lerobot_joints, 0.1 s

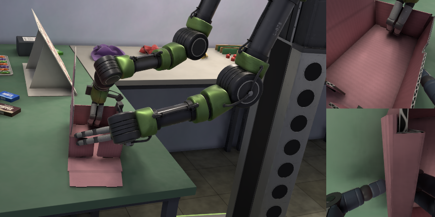R joints -23 15 69 -39 -95 -61, 548 -109 8, 16 -1 -99, 5 100 0, 4, tips 0 1 127, 12 22 129, -12 22 130. L joints 8 11 67 56 -110 -5, 520 82 54, 34 -77 -54, -92 -38 -4, 126, tips 0 62 145, 12 -107 125, -12 -103 128. Torso joints 688. Base. Camera 704 1233 650, -27 -88 -38, -96 24 13
{"right_j1.pos": -22.8, "right_j2.pos": 15.4, "right_j3.pos": 69.0, "right_j4.pos": -39.3, "right_j5.pos": -95.5, "right_j6.pos": -61.0, "right_grip.pos": 3, "right_thumb_x.pos": 0.0, "right_thumb_y.pos": 0.7, "right_thumb_z.pos": 127.0, "right_index_x.pos": 11.5, "right_index_y.pos": 21.5, "right_index_z.pos": 129.3, "right_middle_x.pos": -11.5, "right_middle_y.pos": 21.5, "right_middle_z.pos": 129.5, "left_j1.pos": 7.9, "left_j2.pos": 10.8, "left_j3.pos": 66.7, "left_j4.pos": 56.0, "left_j5.pos": -109.9, "left_j6.pos": -5.0, "left_grip.pos": 100, "left_thumb_x.pos": 0.0, "left_thumb_y.pos": 61.8, "left_thumb_z.pos": 145.2, "left_index_x.pos": 11.5, "left_index_y.pos": -106.9, "left_index_z.pos": 124.9, "left_middle_x.pos": -11.5, "left_middle_y.pos": -102.7, "left_middle_z.pos": 128.2, "t1.pos": 688.2, "forward.pos": 0.0, "left.pos": 0.0, "turn_left.pos": 0.0}

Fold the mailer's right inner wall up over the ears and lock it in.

{"right_j1.pos": -22.8, "right_j2.pos": 15.6, "right_j3.pos": 68.5, "right_j4.pos": -39.4, "right_j5.pos": -95.3, "right_j6.pos": -60.9, "right_grip.pos": 0, "right_thumb_x.pos": 0.0, "right_thumb_y.pos": 0.8, "right_thumb_z.pos": 126.0, "right_index_x.pos": 11.5, "right_index_y.pos": 20.5, "right_index_z.pos": 129.3, "right_middle_x.pos": -11.5, "right_middle_y.pos": 20.5, "right_middle_z.pos": 129.5, "left_j1.pos": 7.9, "left_j2.pos": 11.8, "left_j3.pos": 64.3, "left_j4.pos": 56.6, "left_j5.pos": -110.5, "left_j6.pos": -4.4, "left_grip.pos": 100, "left_thumb_x.pos": 0.0, "left_thumb_y.pos": 61.6, "left_thumb_z.pos": 145.2, "left_index_x.pos": 11.5, "left_index_y.pos": -101.8, "left_index_z.pos": 130.4, "left_middle_x.pos": -11.5, "left_middle_y.pos": -101.9, "left_middle_z.pos": 128.8, "t1.pos": 687.8, "forward.pos": 0.0, "left.pos": 0.1, "turn_left.pos": 0.0}
